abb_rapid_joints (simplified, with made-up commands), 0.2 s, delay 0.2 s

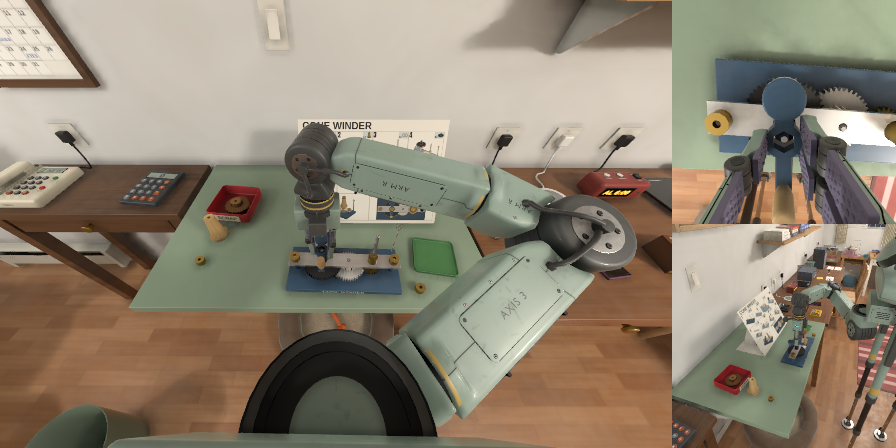R joints 62 99 -71 136 -70 96 73, 539 40 109, 0 0 -100, 5 -100 0, 27. Torso joints 575. Base. Head 1 49. Camera 234 1 542, 66 1 -75, 1 -100 0
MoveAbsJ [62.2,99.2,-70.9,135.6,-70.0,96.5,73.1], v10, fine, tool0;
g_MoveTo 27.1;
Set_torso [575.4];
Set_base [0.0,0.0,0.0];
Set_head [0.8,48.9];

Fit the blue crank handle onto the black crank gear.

MoveAbsJ [62.3,98.6,-72.4,136.1,-71.4,95.8,73.2], v30, fine, tool0;
g_MoveTo 18.6;
